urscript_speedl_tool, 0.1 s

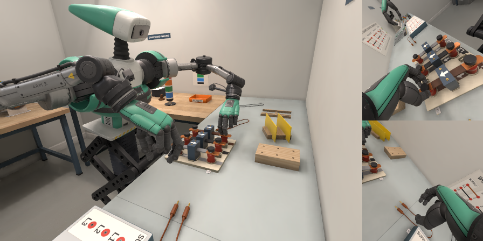R -62 227 382, -1 100 1, 99 1 -15, 32, tips 15 23 124, 24 71 125, 7 71 126, -10 40 66, -22 39 59. L 166 348 757, -1 100 -1, 45 1 89, 15, tips 20 -31 124, 25 -63 125, 5 -61 125, -10 -43 56, -22 -42 51. Base. Camera 1216, -2 36 93, 100 6 0

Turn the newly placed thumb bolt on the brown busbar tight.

speedl(in_tool([0.000, 0.000, 0.000, 0.00, 0.00, 0.00]), a=5) # right
rq_move(169) # right
set_thumb([0.000, 0.000, 0.000]) # right
set_index([0.000, 0.000, 0.000]) # right
set_middle([0.000, 0.000, 0.000]) # right
set_ring([0.000, 0.000, 0.000]) # right
set_little([0.000, 0.000, 0.000]) # right
speedl(in_tool([0.001, 0.002, 0.004, -0.02, -0.01, 0.25]), a=5) # left
rq_move(254) # left
set_thumb([0.000, 0.000, 0.000]) # left
set_index([0.000, 0.000, 0.000]) # left
set_middle([0.000, 0.000, 0.000]) # left
set_ring([0.000, 0.000, 0.000]) # left
set_little([0.000, 0.000, 0.000]) # left
set_base([0.000, 0.000, 0.00])
